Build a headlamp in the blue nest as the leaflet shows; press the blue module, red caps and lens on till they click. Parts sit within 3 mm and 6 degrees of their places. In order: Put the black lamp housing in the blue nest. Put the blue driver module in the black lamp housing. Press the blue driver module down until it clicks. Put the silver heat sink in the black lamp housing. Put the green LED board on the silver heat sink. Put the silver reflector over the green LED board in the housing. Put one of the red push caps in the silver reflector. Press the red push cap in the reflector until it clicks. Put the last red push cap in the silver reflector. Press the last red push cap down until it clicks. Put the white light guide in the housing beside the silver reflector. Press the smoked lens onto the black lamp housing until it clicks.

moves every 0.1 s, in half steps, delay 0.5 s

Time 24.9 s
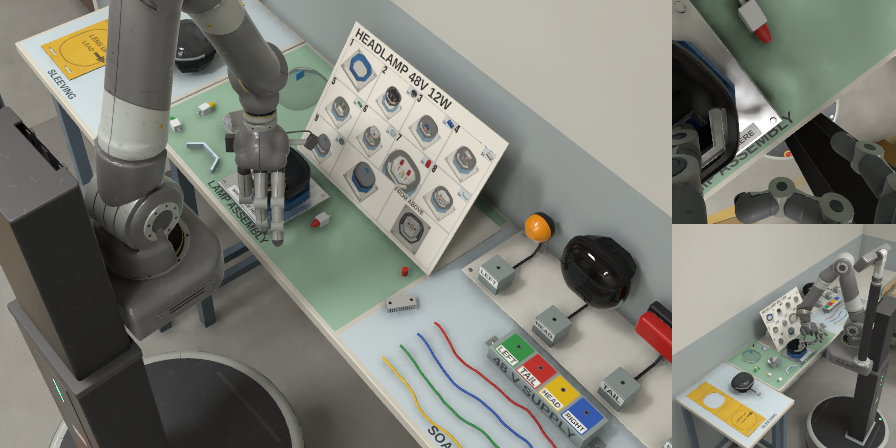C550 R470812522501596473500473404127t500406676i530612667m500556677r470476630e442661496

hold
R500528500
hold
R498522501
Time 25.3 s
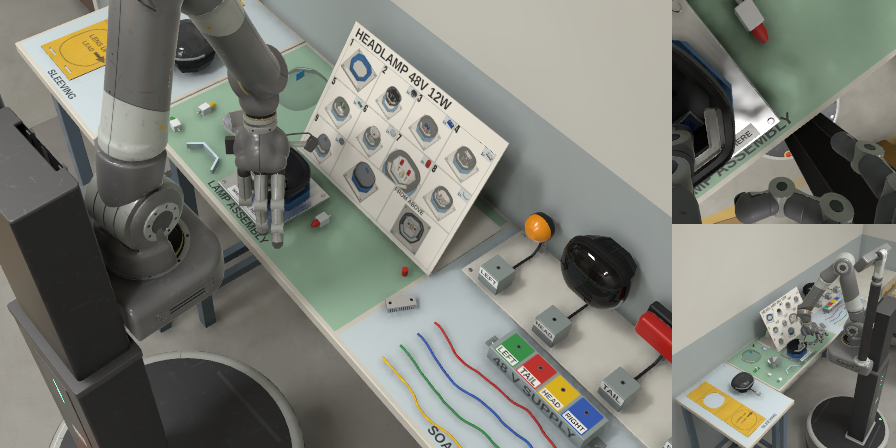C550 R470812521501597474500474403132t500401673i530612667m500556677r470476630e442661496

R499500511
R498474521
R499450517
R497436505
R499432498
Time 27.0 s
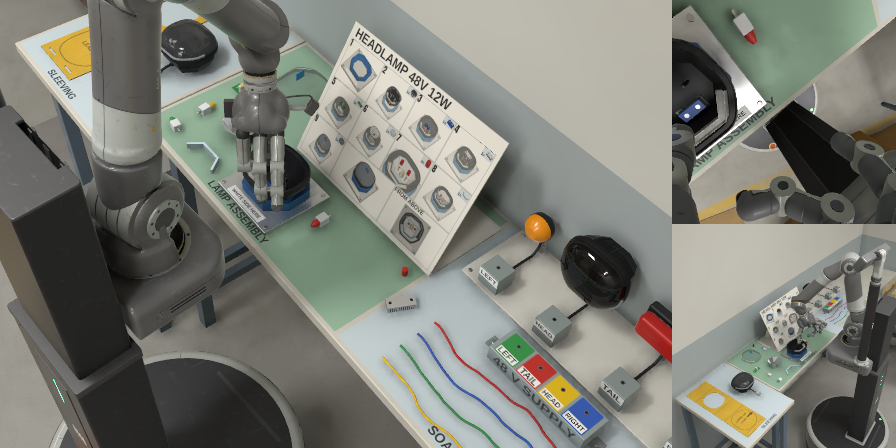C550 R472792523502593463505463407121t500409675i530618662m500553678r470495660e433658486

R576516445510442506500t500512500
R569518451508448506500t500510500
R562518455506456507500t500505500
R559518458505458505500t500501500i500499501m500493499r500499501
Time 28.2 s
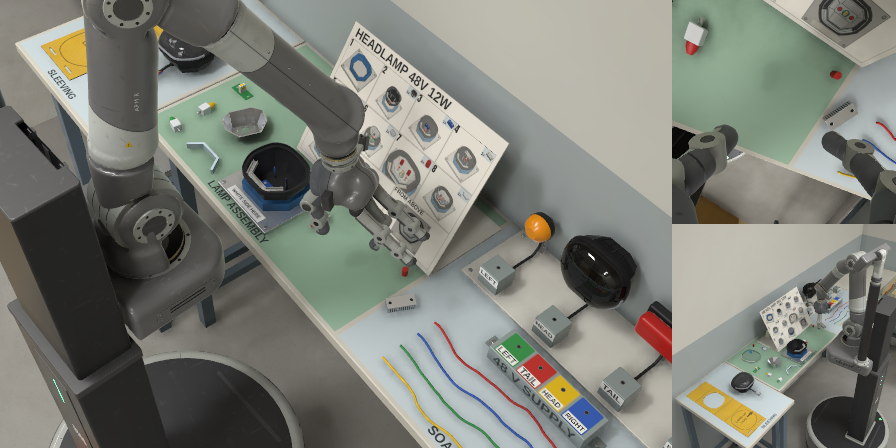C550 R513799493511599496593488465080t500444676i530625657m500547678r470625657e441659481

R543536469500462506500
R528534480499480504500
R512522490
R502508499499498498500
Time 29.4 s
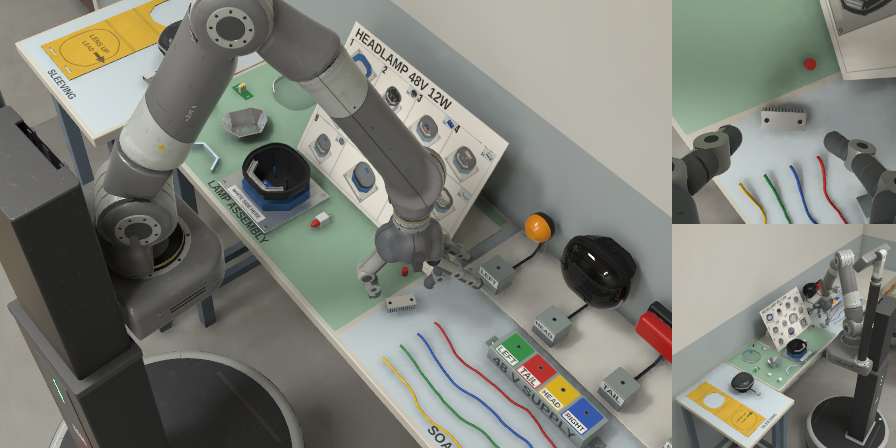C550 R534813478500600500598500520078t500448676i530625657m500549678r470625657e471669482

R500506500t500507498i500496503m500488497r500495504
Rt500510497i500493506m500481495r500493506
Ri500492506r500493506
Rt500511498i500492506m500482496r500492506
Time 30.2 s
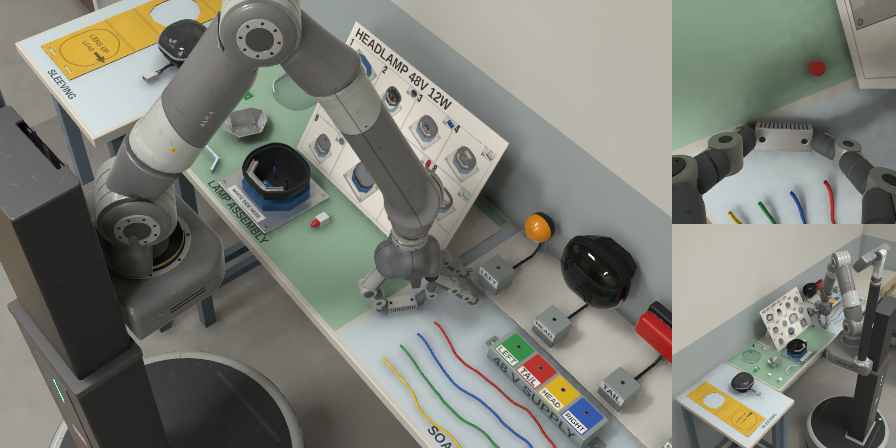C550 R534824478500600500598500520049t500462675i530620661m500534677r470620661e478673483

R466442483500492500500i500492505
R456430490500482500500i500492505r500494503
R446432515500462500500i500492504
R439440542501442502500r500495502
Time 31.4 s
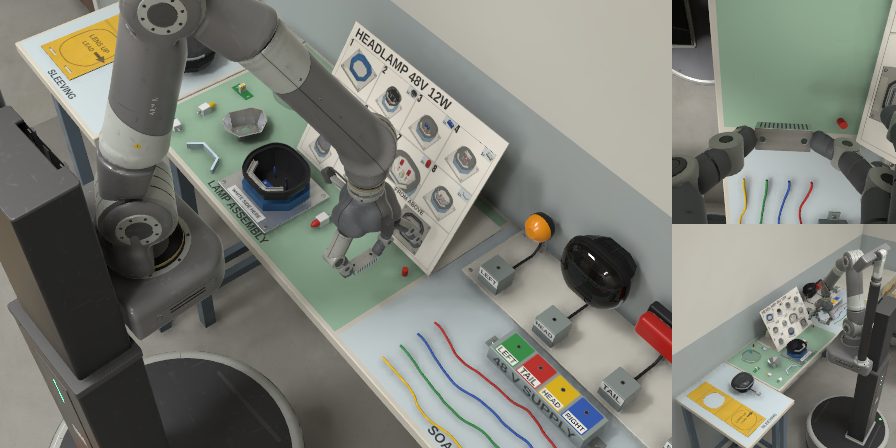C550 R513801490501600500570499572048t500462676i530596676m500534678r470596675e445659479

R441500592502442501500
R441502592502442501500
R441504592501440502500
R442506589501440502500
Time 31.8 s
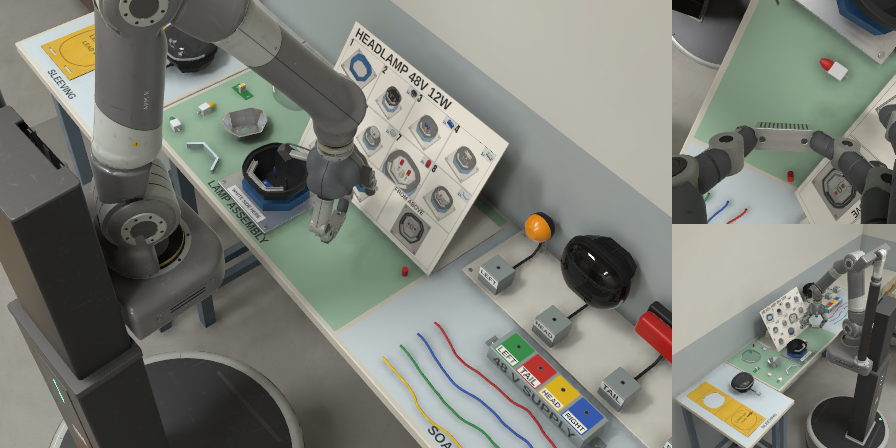C550 R500800510501600499529500596048t500462676i530595676m500534678r470595676e438658481

R450510579502444501500
R460514565502450501500
R476516548502462501500
R490518532502474499500
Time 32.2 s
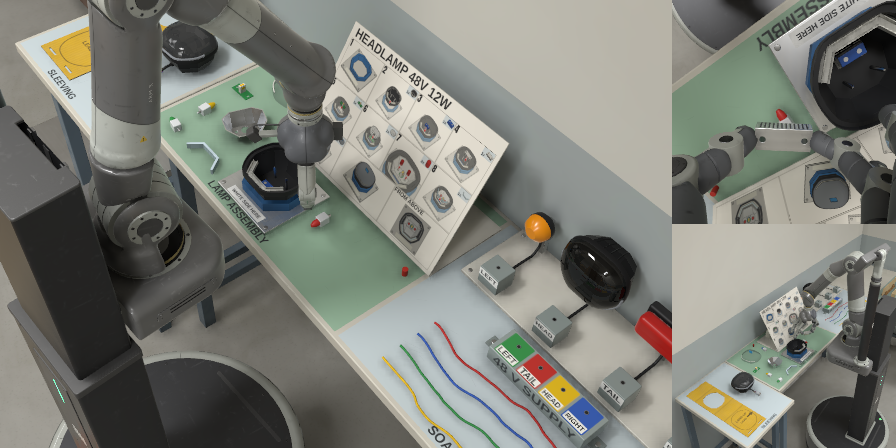C550 R487800530501600499484501599048t500462676i530595676m500534678r470595676e438659485

R499510517502488499500
R499502504
hold
hold
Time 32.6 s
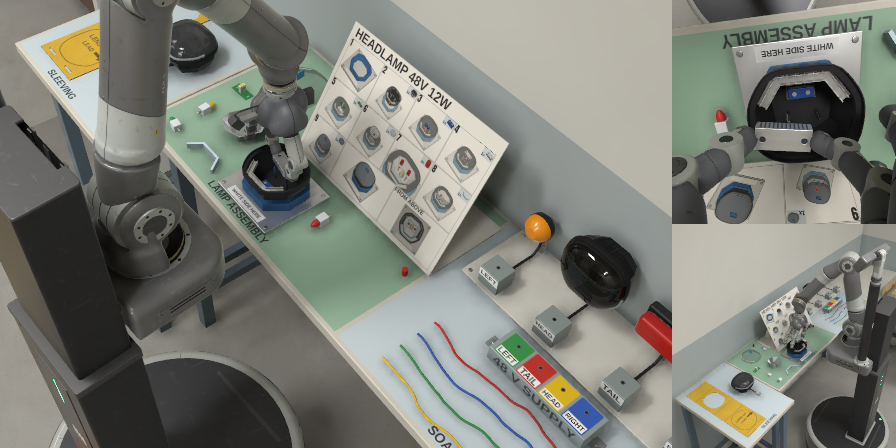C550 R477802546500600499446501584048t500463676i530595676m500534678r470595676e442660491

R500514500501500502500
R500522500
R500504500
R498482501
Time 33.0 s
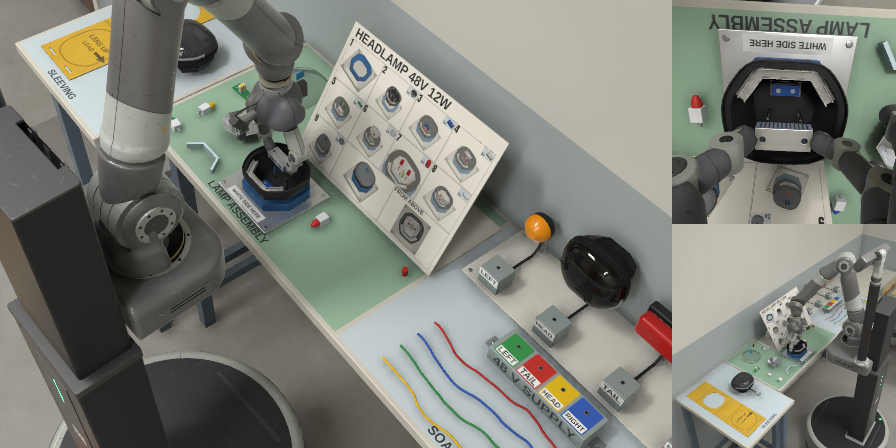C550 R476804549501600500439500580048t500462676i530595676m500534678r470595676e444661493

R498482501
R502500499
R502536499
R500562500
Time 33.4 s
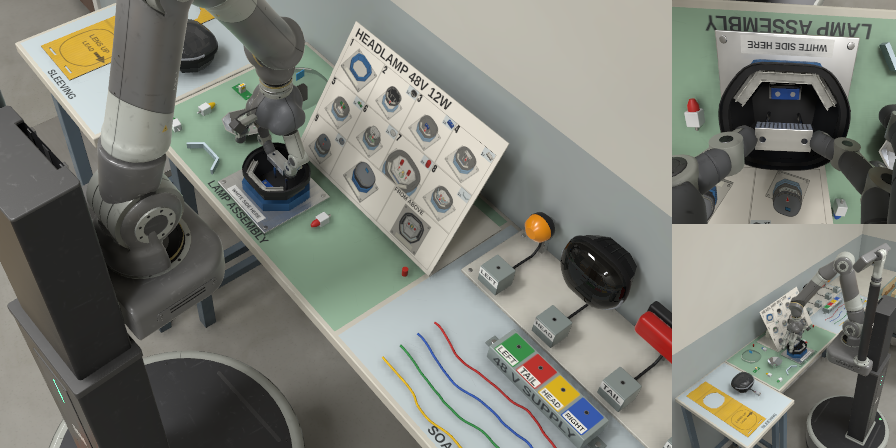C550 R476807549499600500439500580048t500462676i530595676m500534678r470595676e445661494

R501546502
R500514500
hold
R500500500
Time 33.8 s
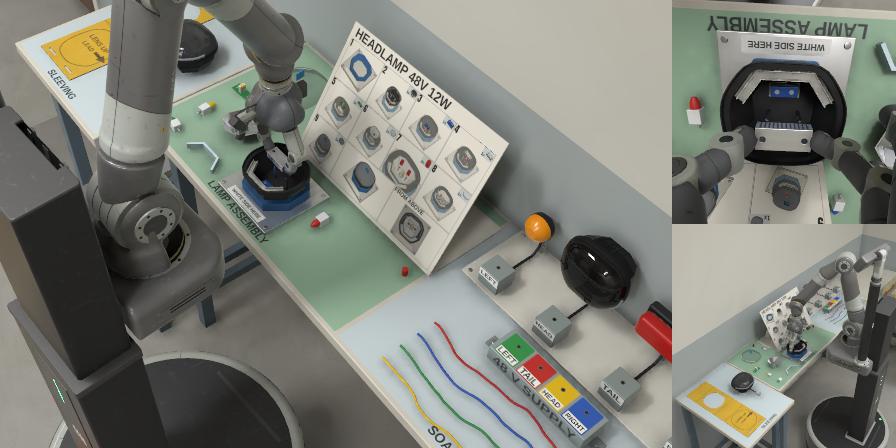C550 R476806549500600500440500580048t500462676i530595676m500534678r470595676e446662495

Rt500509498m500487497
Rt500503499m500495499
R500500500t500499500m500501500
Rt500498500m500502500
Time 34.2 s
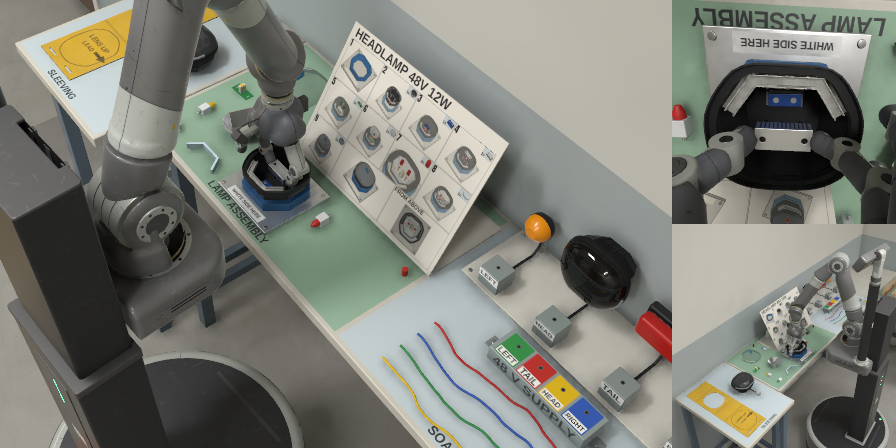C550 R476813549500600500439500580048t500462676i530595676m500534678r470595676e450664498

Rt500497500m500503500
Rt500496500m500504500
R500496500t500497500
R500486500m500504500
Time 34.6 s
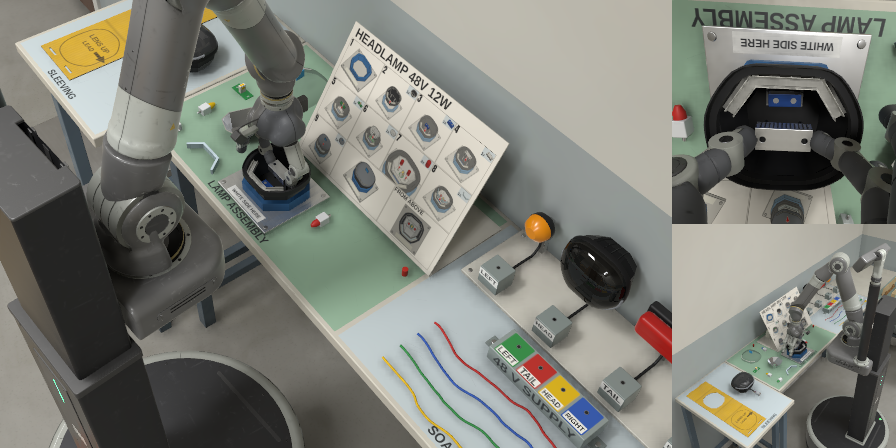C550 R476814550500600500440500580050t500462676i530595676m500535678r470595676e450664499

R500472500
R500456500i500513493r500513493
R499448498i500517491r500517491
R500452500i500520487r500517490
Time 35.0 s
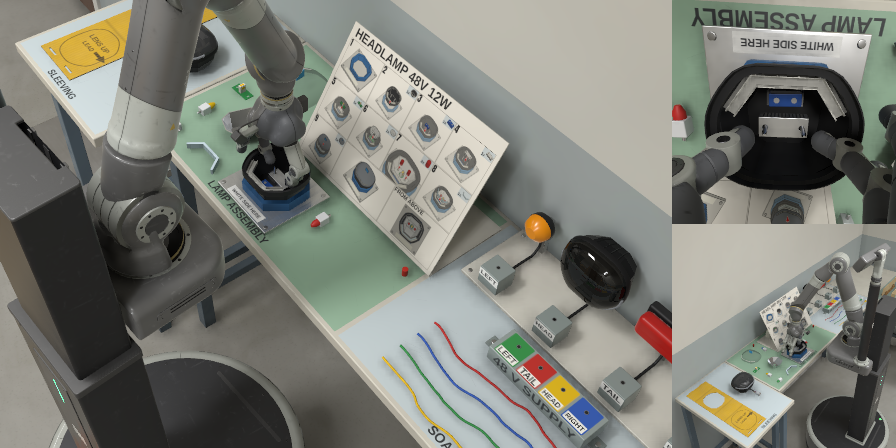C550 R476813550500600500439499580055t500459676i530595676m500537678r470595676e450664498

R500464500i500516489r500515489
R500482500i500513490r500513490
hold
Ri500504497r500506496
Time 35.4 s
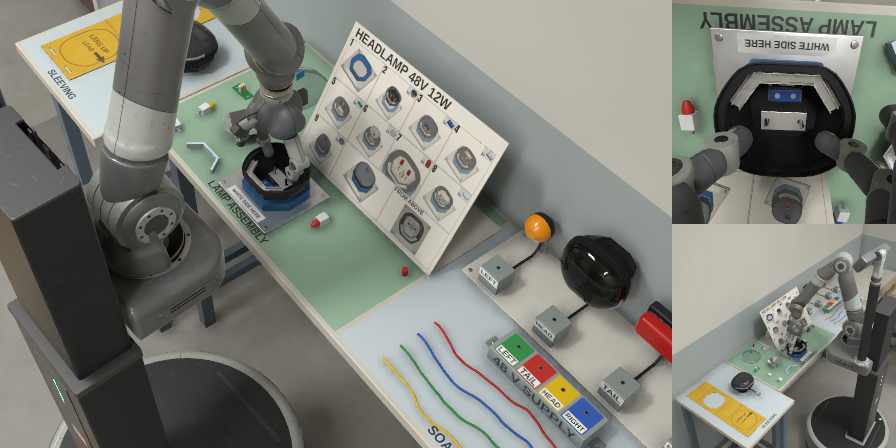C550 R476806550500600501439499580059t500458676i530601673m500540678r470602673e444661493

Ri500502498
R501498502500498500500t500504500m500496500r500501499
R497486511500490500500t500511500m500489500
R492476523500482500500t500503500i500499500m500496500r500500499
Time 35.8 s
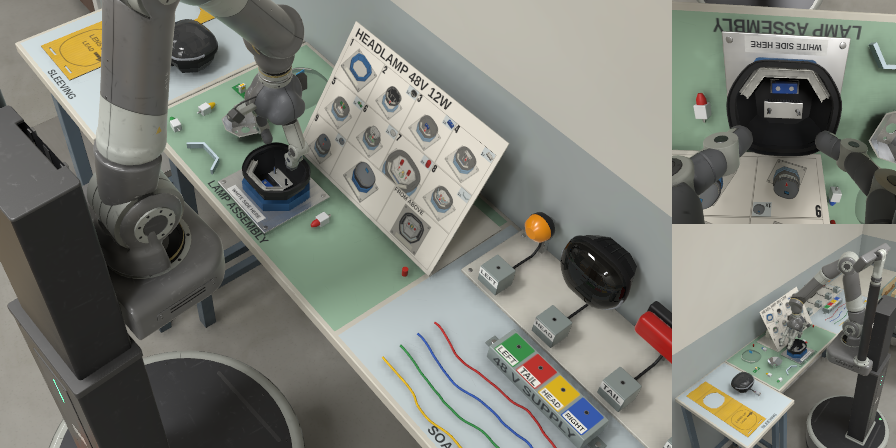C550 R476800549500600501439499580059t500458676i530622659m500541678r470621660e441660490

R483478544500466500500t500502500i500500499m500498500r500502498
R476486563500452500500t500501500i500501499m500499500
R473494580500444500500t500505499i500499501m500493499r500503497
R469502590500440500500t500503500i500501500m500497500r500504496
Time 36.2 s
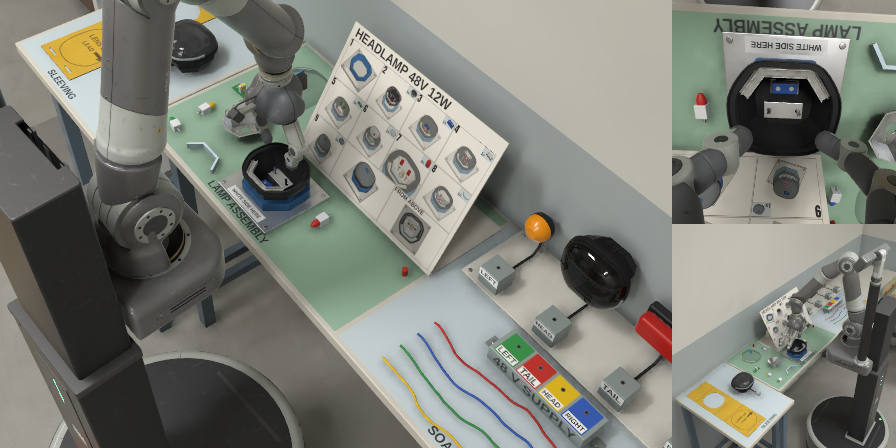C550 R476799550500600500438500579056t500459676i530624657m500539678r470623659e440660490

R467508595500440500500m500497500r500504497
R467512597500442500500t500506499i500496504m500493498r500502498
R467514595500444500500t500501500i500499500m500499500r500504496
R467516595502444499500t500505499i500498501m500494499r500499500
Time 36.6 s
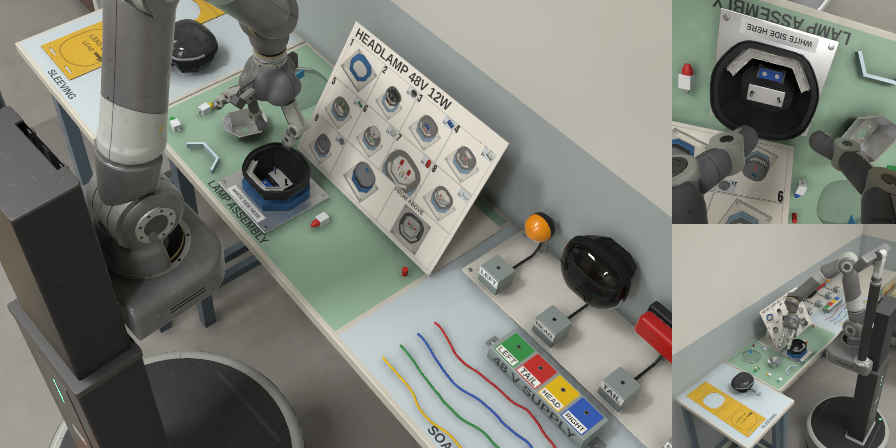C550 R472795561500600500418500557047t500464676i530624657m500534678r470621660e443661495

R467520595502442499500t500500501i500503497m500503502r500502498
R466522593502442499500i500503497
R468524592502444499500i500503497
R469528590502444499500i500503497
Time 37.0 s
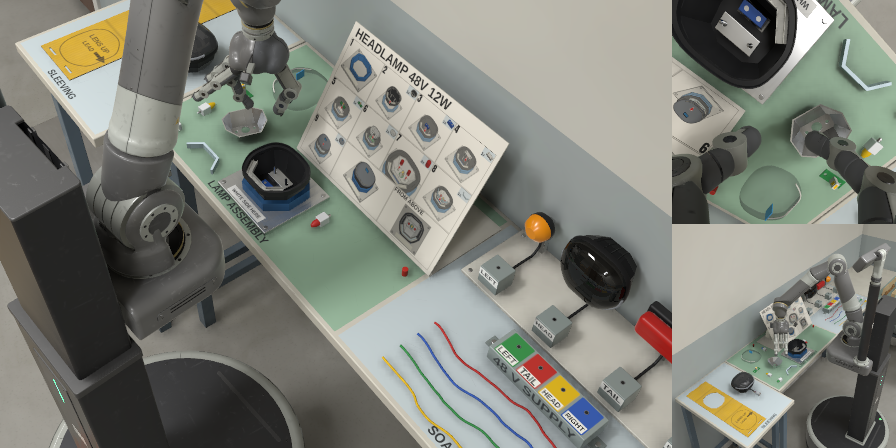C550 R465797582500600499401500515036t500468675i530623659m500527677r470622659e452667509

R472532579502446501500i500503497
R478532562502454501500i500503497
R485530542502472499500
R490528524502488499500
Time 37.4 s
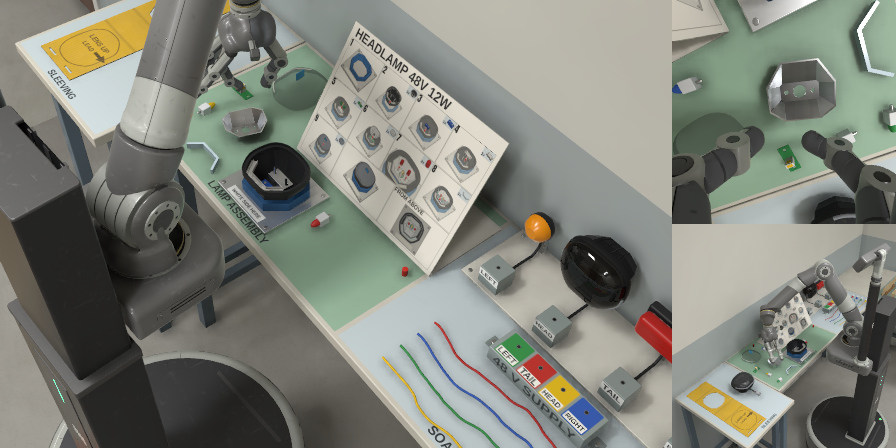C550 R458801603500600499404500471037t500469676i530620662m500529678r470624657e458678524

R497516511
R501504502502500499500i500506495
hold
hold
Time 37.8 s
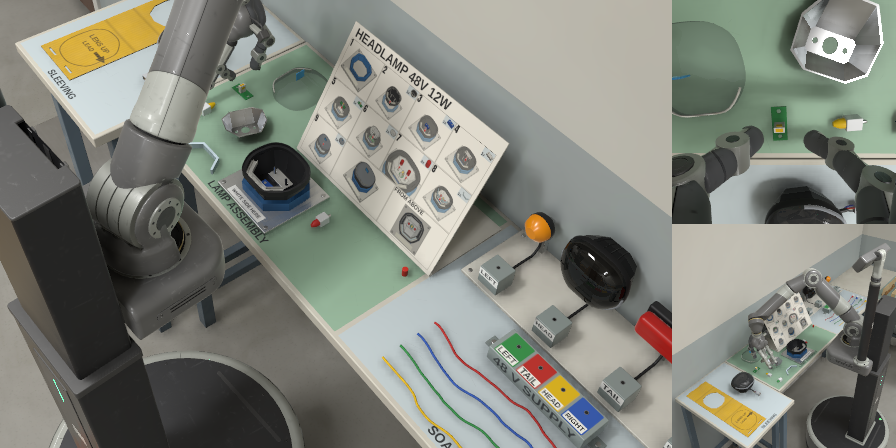C550 R452808619500600499422499438038t500468676i530617664m500529679r470624657e461688537

R500522500t500505500i500507494m500495500
R499542498t500506500m500494500
R499548498t500506500i500505495m500494500
R500540500t500506500m500494500
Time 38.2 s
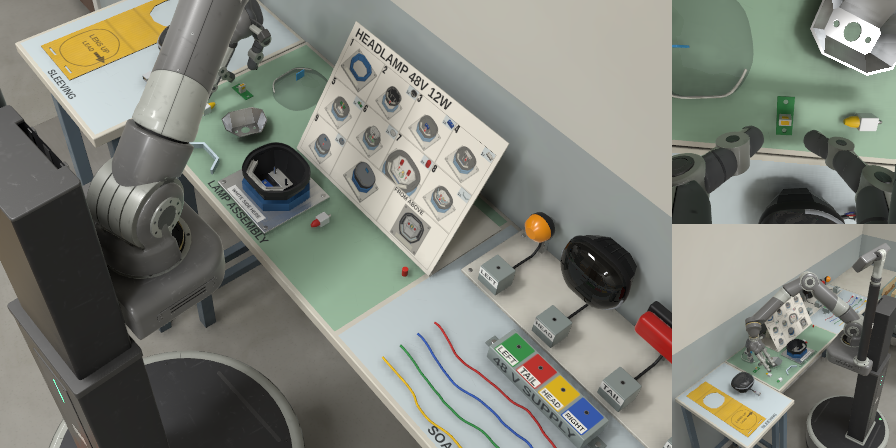C550 R452812621500600500424500435038t500468676i530617664m500529679r470624657e461690538

R500526500t500506500m500494500
R500514500t500506500m500494500
Rt500506500m500494500
Rt500506500m500494500
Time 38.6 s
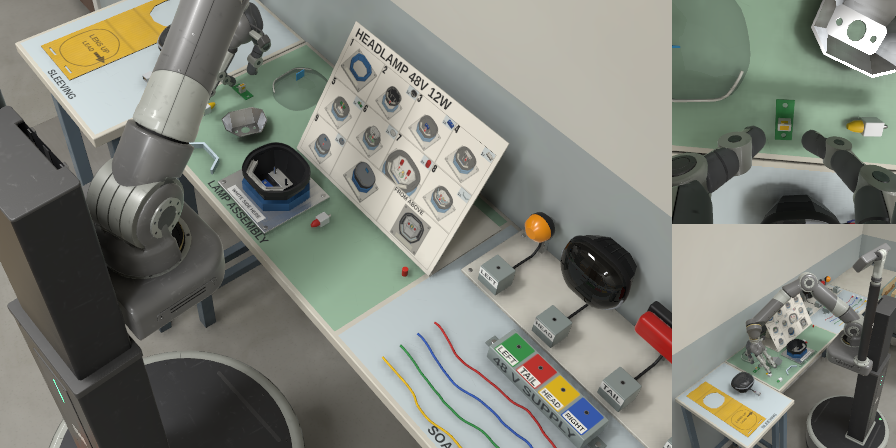C550 R451818621500600500424500435029t500472676i530623659m500525679r470624657e462693541

Rt500506500m500494500
R501496498t500502499m500495498
R502480491t500505497i500502498m500489495r500496504
R505460480t500509495i500498501m500484492r500493506
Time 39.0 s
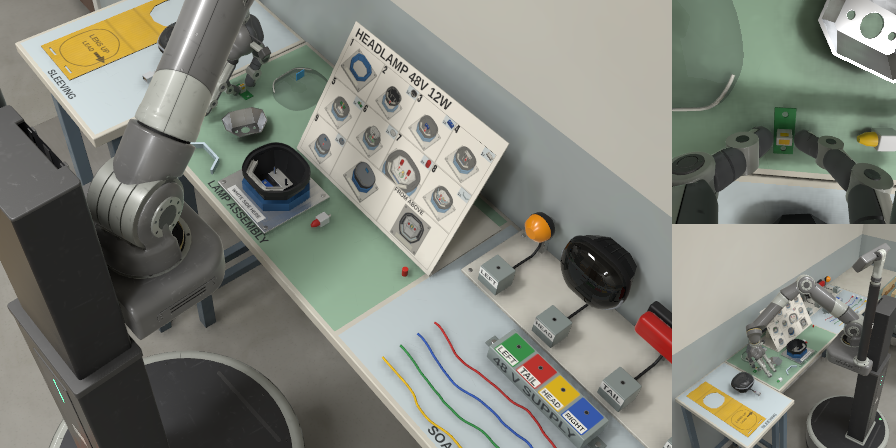C550 R451823621500600500424500435016t500479676i530619662m500518679r470624657e462695542

R513446459i500495504r500493506
R523442435t500510496i500495504m500485494r500492506
R530444415499502502500i500496503r500492506
R536452400i500497502r500492506
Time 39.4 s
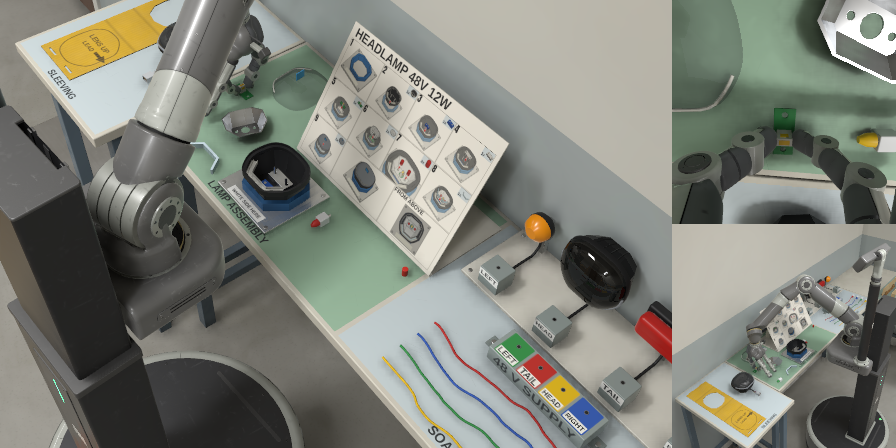C550 R451822621500600500424500435011t500481677i530619662m500516679r470624657e462694541

R538462393499502502500r500492505
R537470390497502503500i500498501r500492505
R539476387i500498501r500492504
R539482387496504501500i500497502r500492504
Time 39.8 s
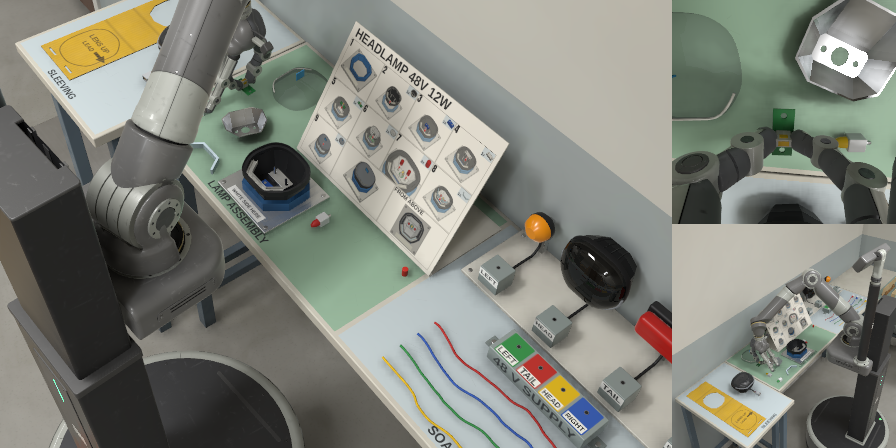C550 R455810610500600500424501435010t500482675i530611668m500515678r470616664e462681527

R539488387497504503500i500496502r500493503
R539494389497502503500r500493503
R538502398497504503500
R532508414i500496502
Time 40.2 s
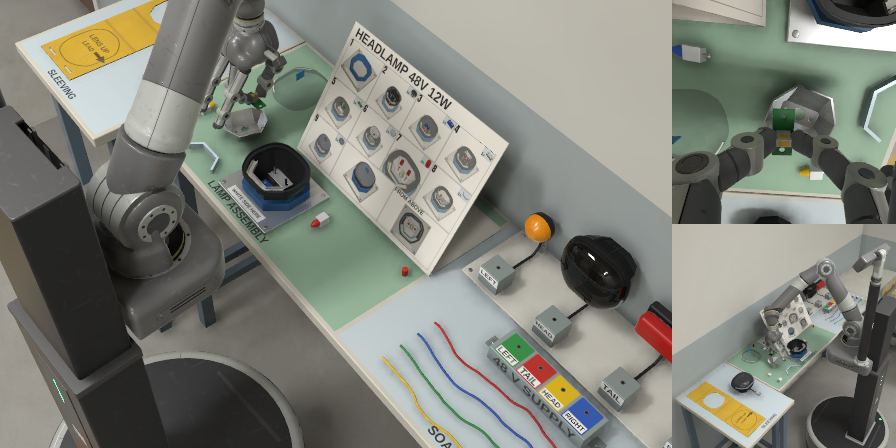C550 R463802586499600500423499437010t500482675i530608670m500515678r470606671e460669507

R524514439496502501500
R518516462i500495502
R512512482
Ri500497501
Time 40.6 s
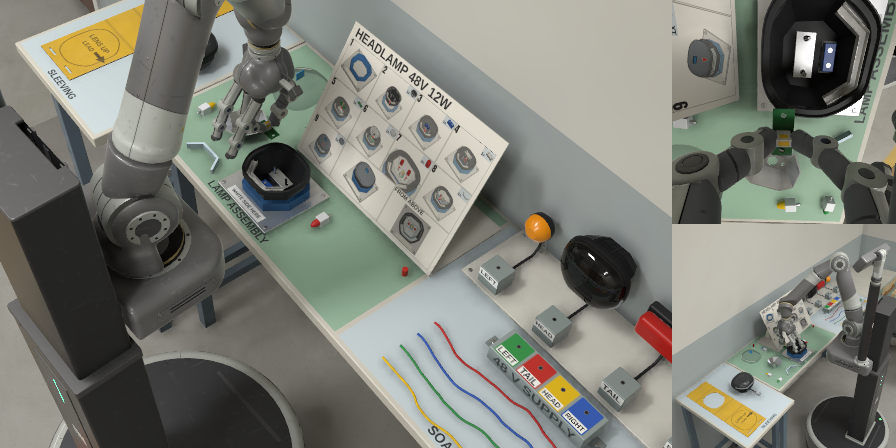C550 R471800562498600499421498438010t500482675i530604672m500515678r470597675e452663492

Ri500496502
hold
R500502500
R500516500499500498500
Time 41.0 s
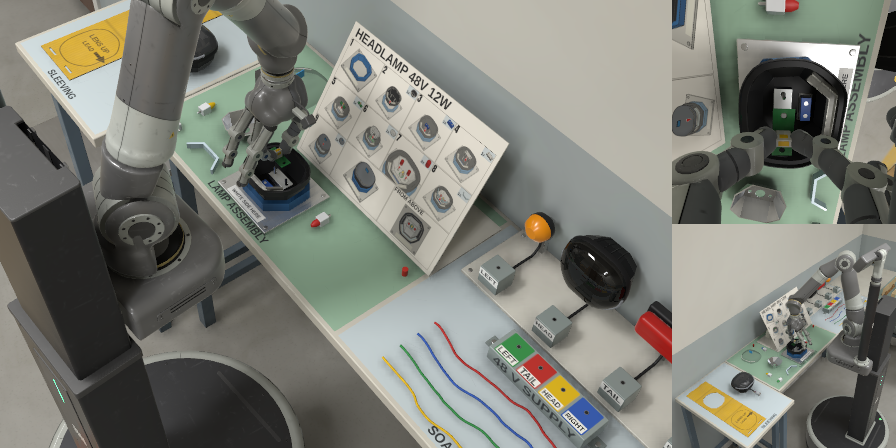C550 R476803550497600498420496440010t500482675i530599675m500515678r470595676e451662489

R498526501
R498506501498500499500
R498478501
R498476501
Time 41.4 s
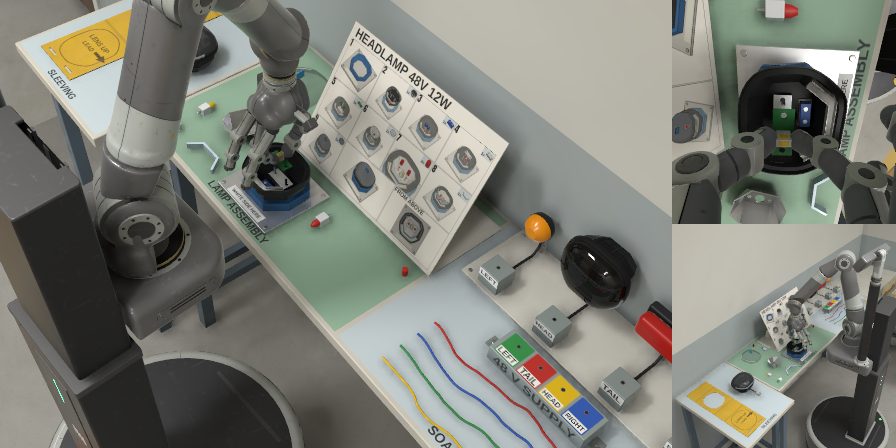C550 R476803549497600497420496440010t500482675i530595676m500515678r470595676e452662489

R500500500
R502546499
R500580500
R498560501
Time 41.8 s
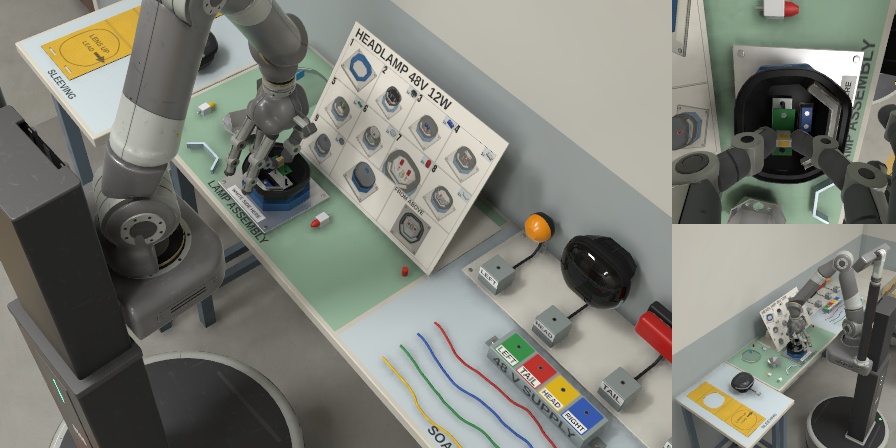C550 R476805550498600496420496440010t500482675i530594677m500515678r470595676e452662490

R500520500
hold
hold
hold
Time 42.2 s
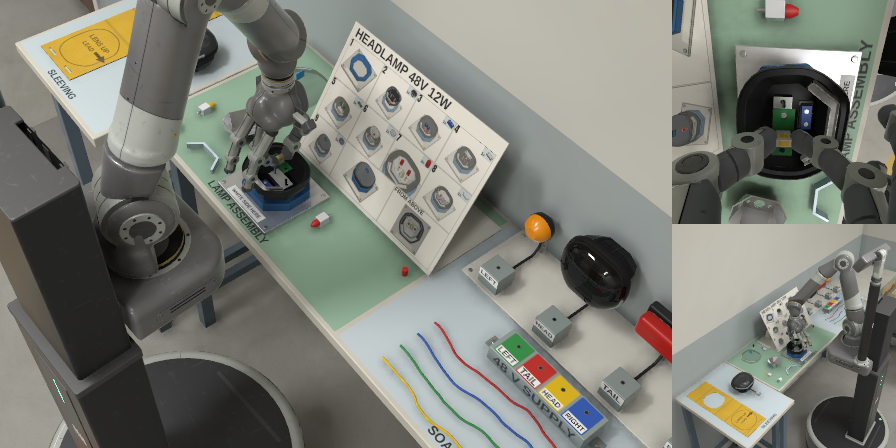C550 R476810549498600496420496440010t500482675i530594677m500515678r470595676e459665494

hold
Rt500505499m500492497
Rt500501500m500499500
Rt500499500m500501500
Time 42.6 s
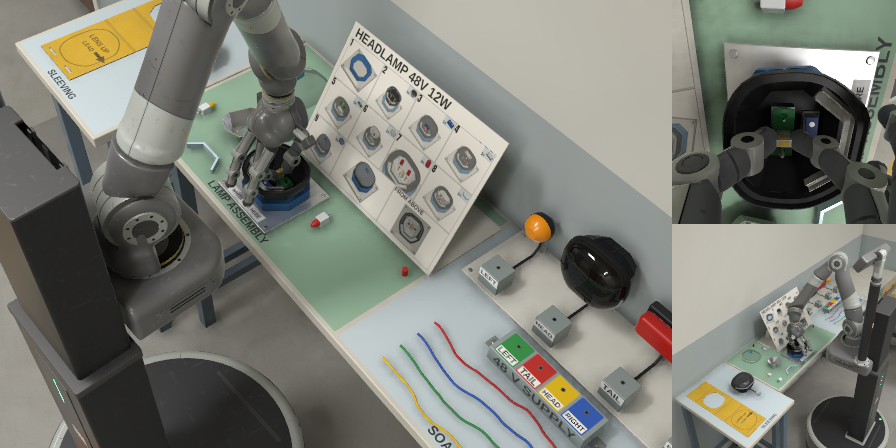C550 R476815549498600496420496440009t500482675i530594677m500515678r470595676e461666496

Rt500497500m500503500
Rt500496499m500503499
R500498500t500496500
R500486500t500496500
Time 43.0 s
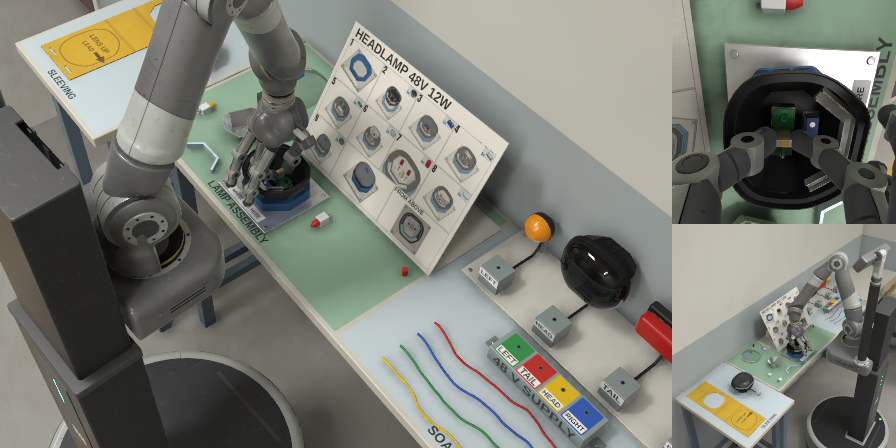C550 R476815549498600496420496440010t500482676i530594677m500515678r470595676e461666496

R500472500
R500458500t500499500i500511494m500501500r500511495
R500448500i500517491r500520489
R500452500i500517490r500520488
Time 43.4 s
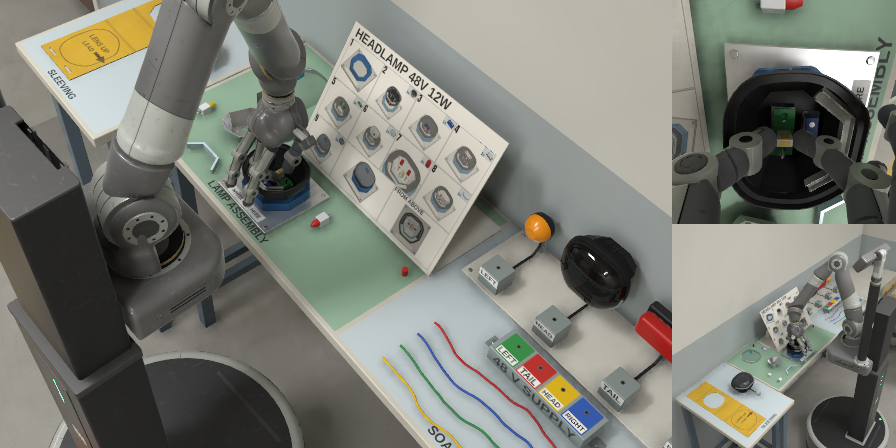C550 R476815549498600496420496440015t500480675i530594677m500519678r470595676e461666495

R500464500i500516489r500516489
R500482500i500514489r500511491
Rt500500501i500511491r500508494
hold
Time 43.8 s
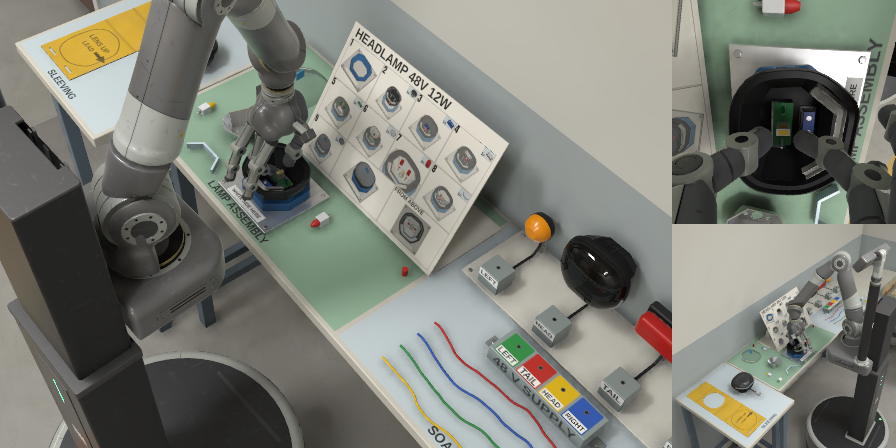C550 R476808549498600496420496440019t500477675i530599674m500520678r470601673e454663491

Ri500504497r500503498
R499498502t500496500m500505500
R494484510502502499500t500487500m500513500
R490470522502506499500t500480500m500521500
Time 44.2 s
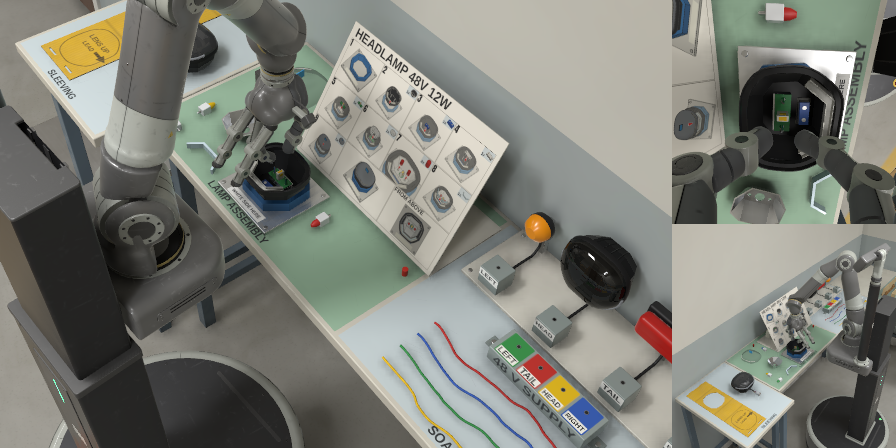C550 R476801549498600496420496440020t500477675i530619661m500520678r470621660e449661489

R478472546502510499500t500474500m500525500
R466484570502514499500t500472500m500527500r500502498
R456498585502518499500t500471500m500527500
R451508593501520498500t500476499m500523499
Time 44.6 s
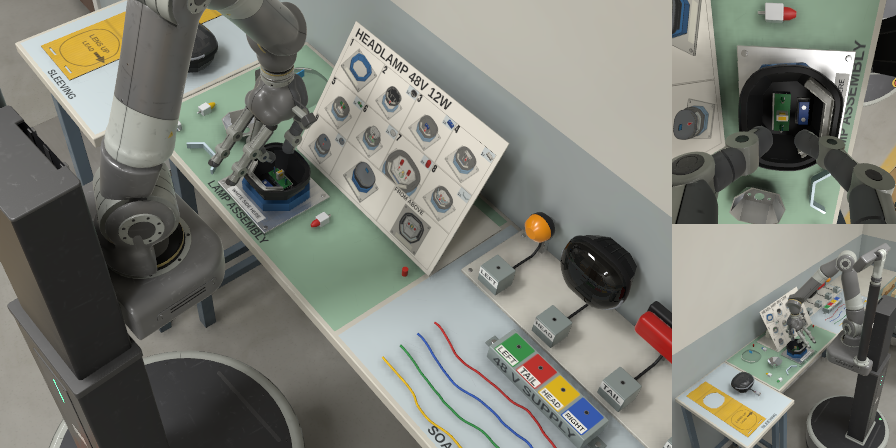C550 R476801550498600496420496440024t500475676i530625657m500523678r470624658e448661489

R450520595501520498500t500484499m500514499
R452528595504518499500
R457534583504516499500
R466538564504514499500
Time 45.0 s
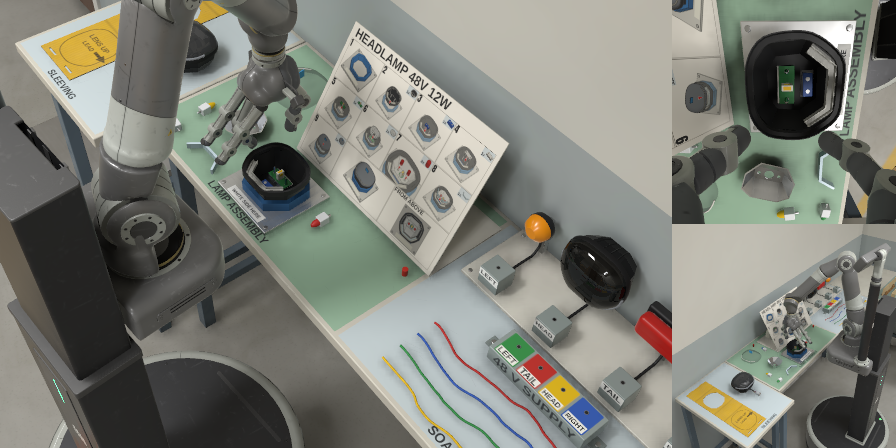C550 R470796562498600498415498447081t500448677i530625657m500552679r470623658e450662493

R478538541502510499500
R490532522502504499500
R498518507
hold
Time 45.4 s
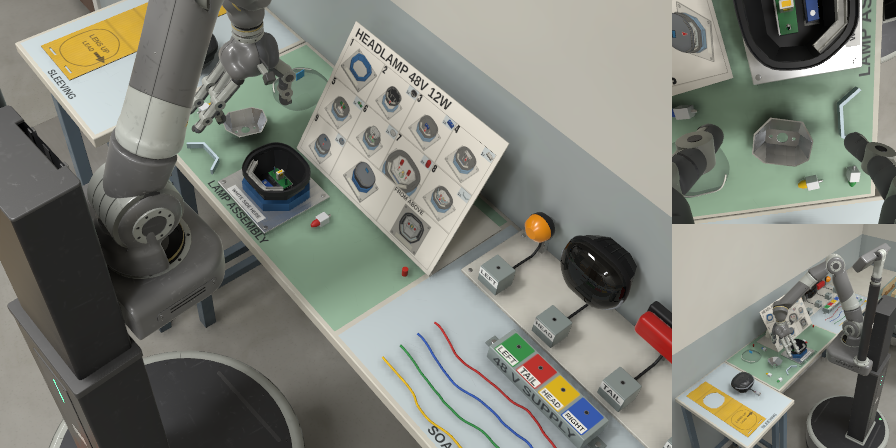C550 R459801583500600499408499460118t500429676i530625657m500570678r470623659e457669509

hold
hold
R500500500
R500512500t500510500m500491500r500502498
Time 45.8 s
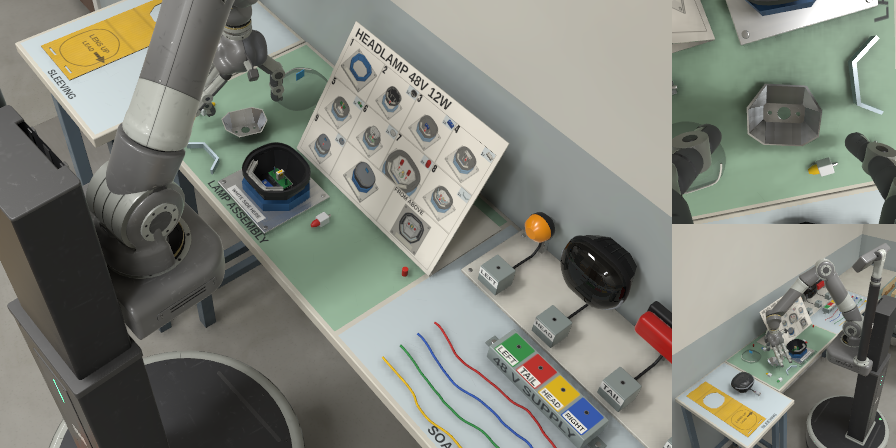C550 R455808591500600499406500466119t500428676i530625657m500570678r470623659e459674517

R500532500t500514500m500487500
R500546500m500487500
R500546500m500487500
R499534498m500494500
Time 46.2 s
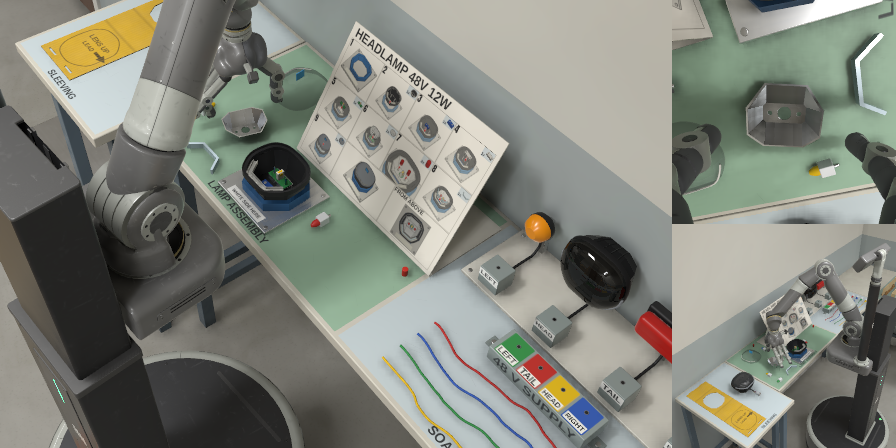C550 R455808591500600500406500466119t500428676i530625657m500570678r470623659e459674517

R499520498t500504500m500494500
R500508500t500498500m500499500
Ri500498502m500494500r500502498
Rt500502500i500494505m500489500r500498501
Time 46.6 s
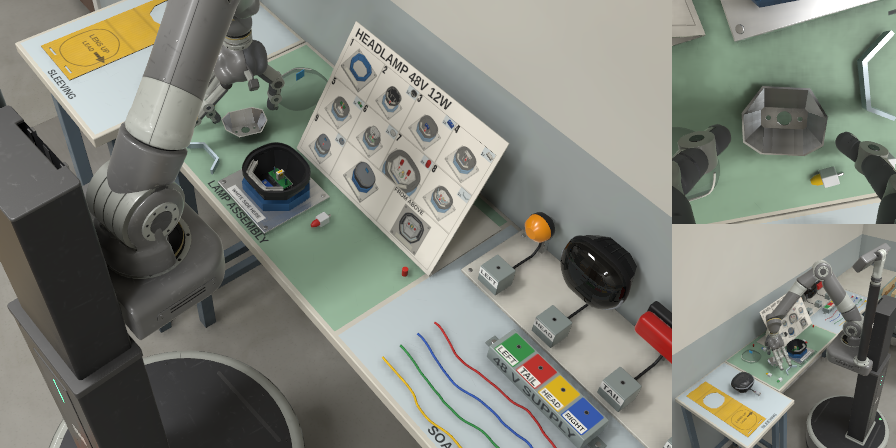C550 R455816591500600500406500466094t500440676i530625657m500557678r470622659e462677522

Rt500506500i500493506m500487499r500494505
Ri500493506m500490499r500492506
Rt500511500i500492506m500487499r500494505
R502488499500504500500i500492506r500496503
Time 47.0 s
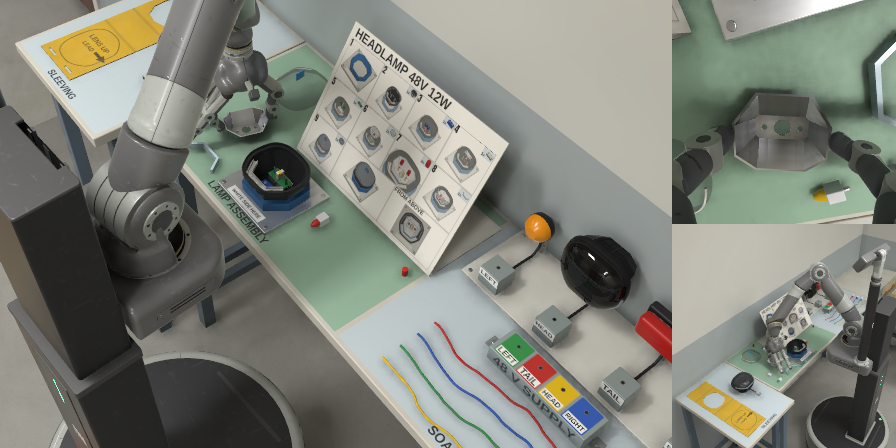C550 R455820591500600500406500466090t500440676i530625657m500553678r470622659e462679523

R503468497500512500500i500492506r500498501
R507448490500526500500t500509500i500492505
R515434481500540500500
R522426467500552500500i500497502r500496502
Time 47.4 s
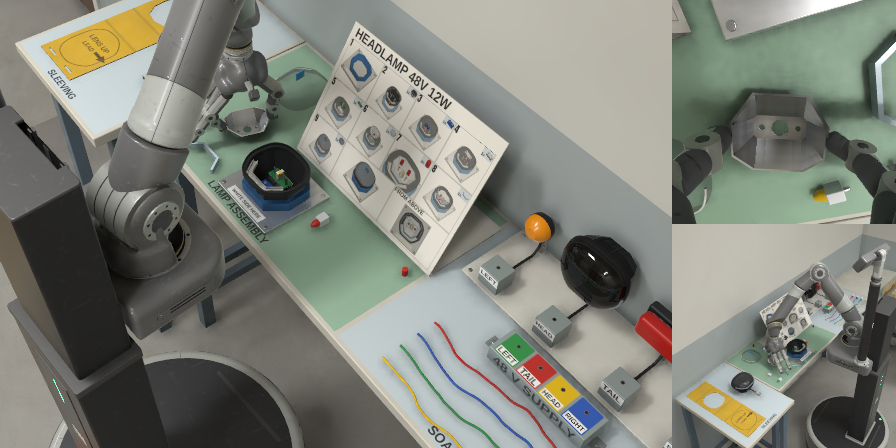C550 R455820591500600500406500466087t500439676i530618663m500549678r470612668e462679523

R529426448500562500500i500495502r500494503
R535436432500566500500
R540452420498566501500i500497502r500494503
R542470413499566502500i500495502r500494503
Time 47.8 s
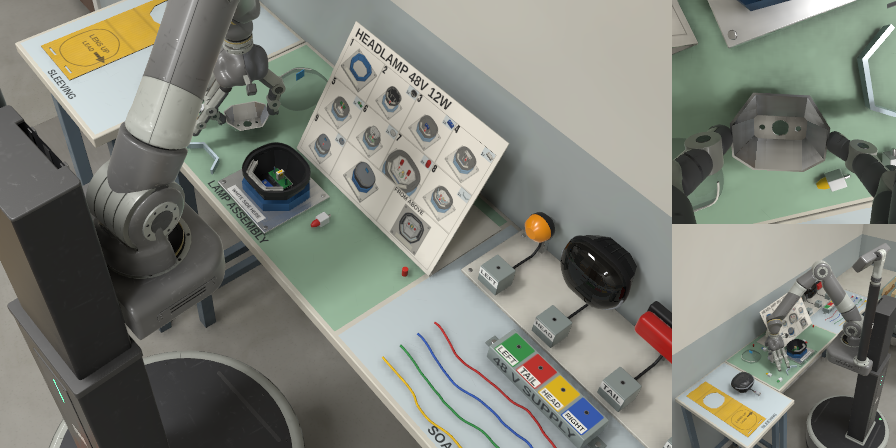C550 R456811589500600500402500480087t500440676i530607671m500550678r470608670e458673516

R543486409498564501500
R541502411498558501500i500497501r500495502
R536518423500548500500i500497501
R529526442498538501500
